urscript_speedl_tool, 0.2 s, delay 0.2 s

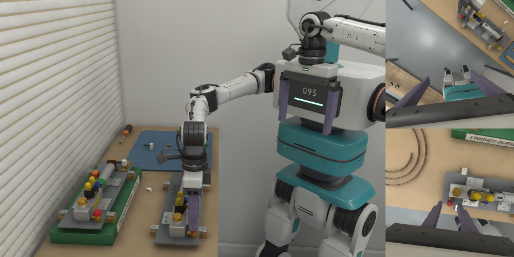R 1 592 800, 0 100 -1, 7 1 100, 48. L 303 340 891, 0 100 0, -65 0 76, 128. Base. Camera 664, 0 37 93, 100 0 0

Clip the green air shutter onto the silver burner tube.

speedl(in_tool([-0.004, 0.244, -0.043, -0.05, -0.02, 0.00]), a=5) # right
rq_move(160) # right
speedl(in_tool([0.000, 0.000, 0.000, 0.00, 0.00, 0.00]), a=5) # left
rq_move(0) # left
set_base([0.000, 0.000, 0.00])
